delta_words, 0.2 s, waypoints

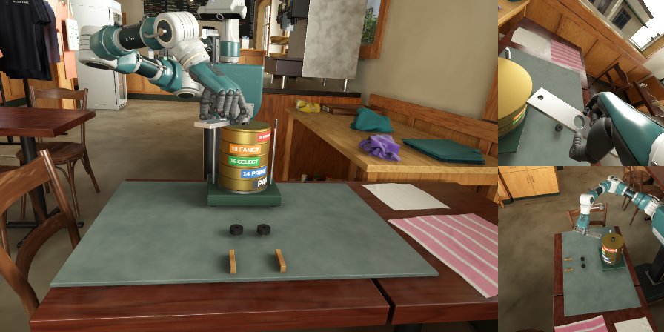R -52 150 704, 0 100 2, 94 1 -35, 20, tips 17 22 107, 17 71 107, 6 45 63, -10 42 56, -22 42 51. Base. Camera 412, 2 33 95, 100 -6 0

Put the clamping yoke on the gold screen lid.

R right 7 up 6 away 24 tipaway 1 cw 9 close 15t501507498i501492497m500500500r499500501l500500500 B500500500
